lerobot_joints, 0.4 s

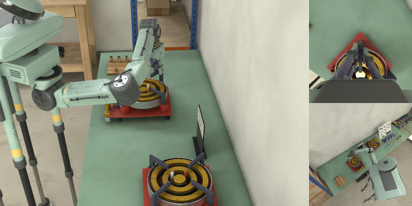R joints 1 103 -70 102 100 -94 32, 529 425 152, 7 23 -97, 96 -29 0, 9. Torso joints 619. Base. Camera 1183 -987 1005, -36 75 -56, 90 43 -1
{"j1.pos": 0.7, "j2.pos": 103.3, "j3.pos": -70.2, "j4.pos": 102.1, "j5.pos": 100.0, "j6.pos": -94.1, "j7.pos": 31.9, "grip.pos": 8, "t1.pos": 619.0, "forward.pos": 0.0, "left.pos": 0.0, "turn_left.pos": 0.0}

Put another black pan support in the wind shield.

{"j1.pos": 1.0, "j2.pos": 102.4, "j3.pos": -70.9, "j4.pos": 103.1, "j5.pos": 99.1, "j6.pos": -93.4, "j7.pos": 32.2, "grip.pos": 0, "t1.pos": 619.0, "forward.pos": -0.2, "left.pos": 0.0, "turn_left.pos": 0.0}
